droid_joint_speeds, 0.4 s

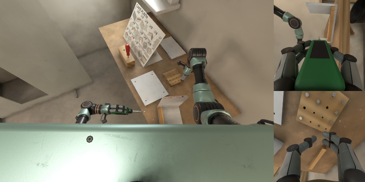R joints 24 10 71 4 -95 31, 549 -332 88, 1 -8 -100, 82 -57 5, 14, tips 0 -16 145, 12 15 146, -12 15 146. L joints -10 9 71 96 -96 -119, 296 73 100, -7 -100 0, 0 0 -100, 35, tips 0 26 144, 12 -27 146, -12 -26 146. Torso joints 806. Base. Camera 114 0 786, 42 0 -91, 1 -100 0

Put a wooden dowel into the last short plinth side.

[0.11, -0.06, -0.22, -0.04, 0.08, 0.07, 0.88, 0.000, 0.000, 0.000, 0.000, 0.000, 0.000, 0.000, 0.000, 0.000, 0.00, 0.00, 0.00, 0.00, 0.00, 0.00, 0.84, 0.000, 0.000, 0.000, 0.000, 0.000, 0.000, 0.000, 0.000, 0.000, 0.000, 0.000, 0.000, 0.000]
